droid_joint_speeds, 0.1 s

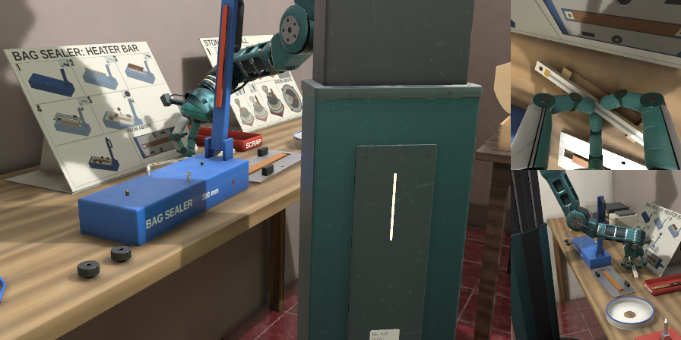R joints -30 15 63 56 -90 76, 323 293 15, -17 24 -96, 58 -76 -29, 14, tips 0 -10 131, 15 9 135, -16 9 135. Torso joints 807. Base. Camera -932 272 326, 96 -9 -26, -10 -100 0

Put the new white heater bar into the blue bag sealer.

[0.00, -0.06, 0.26, 0.00, -0.11, 0.16, 1.00, 0.000, 0.000, 0.000, 0.000, 0.000, 0.000, 0.000, 0.000, 0.000, 0.000, 0.000, 0.000, 0.00]
